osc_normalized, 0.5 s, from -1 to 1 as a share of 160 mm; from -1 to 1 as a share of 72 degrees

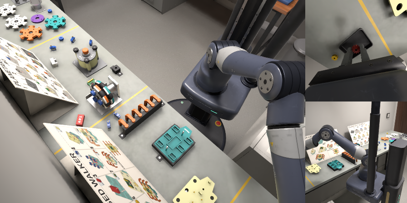R 529 379 921, 0 0 -100, -56 -83 0, 25. Base. Camera 744 86 1669, -47 -27 -84, -57 82 6

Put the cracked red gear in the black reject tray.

[-0.001, 0.006, -0.202, 0.000, 0.000, 0.000, 1.00, 0.000, 0.000, 0.000]
